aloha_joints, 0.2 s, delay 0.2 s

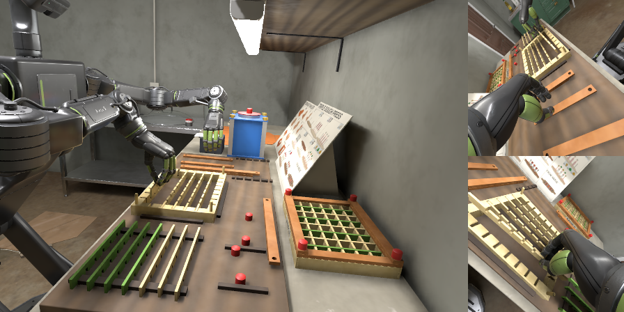R joints 81 38 -86 130 47 -85 78, 415 -66 932, 0 0 -100, 97 24 0, 0, tips 15 39 124, 21 55 126, 4 53 124, -13 49 122, -27 51 110. L joints 67 56 -58 79 110 -87 -70, 491 300 936, 1 -1 -100, -1 100 -1, 17, tips 15 -31 124, 21 -63 126, 5 -63 126, -13 -63 121, -27 -66 109. Torso joints 393. Base. Camera 658 -793 1232, -6 96 -28, 99 8 7
[1.177, 0.982, -1.016, 1.372, 1.925, -1.513, -1.220, 0.18, 0.015, -0.031, 0.124, 0.021, -0.063, 0.126, 0.005, -0.063, 0.126, -0.013, -0.063, 0.121, -0.027, -0.066, 0.109, 1.413, 0.668, -1.496, 2.261, 0.825, -1.484, 1.356, 0.00, 0.015, 0.039, 0.124, 0.021, 0.055, 0.126, 0.004, 0.053, 0.124, -0.013, 0.049, 0.122, -0.027, 0.051, 0.110, 0.393, 0.000, 0.000, 0.000]

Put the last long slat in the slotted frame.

[1.176, 0.983, -1.016, 1.373, 1.925, -1.513, -1.220, 0.18, 0.015, -0.031, 0.124, 0.021, -0.063, 0.126, 0.005, -0.063, 0.125, -0.013, -0.063, 0.121, -0.027, -0.065, 0.109, 1.383, 0.652, -1.518, 2.263, 0.774, -1.501, 1.399, 0.00, 0.015, 0.048, 0.121, 0.020, 0.048, 0.123, 0.004, 0.051, 0.124, -0.012, 0.048, 0.121, -0.027, 0.051, 0.110, 0.393, 0.000, 0.000, 0.000]
